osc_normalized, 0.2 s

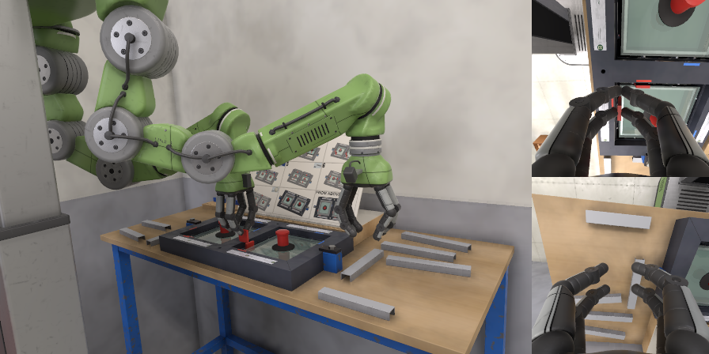R 340 -509 121, 0 0 -100, -12 99 0, 32, tips 18 -24 147, 18 24 146, -18 24 147, -18 -24 147. L 290 -197 93, 0 1 -100, 100 0 0, 0, tips 18 8 146, 18 -5 146, -18 -10 147, -18 8 147. Base. Camera -318 -818 351, 75 64 -16, 64 -76 -7

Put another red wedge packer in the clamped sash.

[0.000, 0.000, 0.000, 0.000, 0.000, 0.000, 0.50, 0.000, 0.000, 0.000, 0.000, 0.000, 0.000, 0.000, 0.000, 0.000, 0.000, 0.000, 0.000, -0.019, -0.027, -0.054, 0.000, 0.000, 0.000, 1.00, 0.000, 0.000, 0.000, 0.000, 0.000, 0.000, 0.000, 0.000, 0.000, 0.000, 0.000, 0.000, 0.000, 0.000, 0.000]
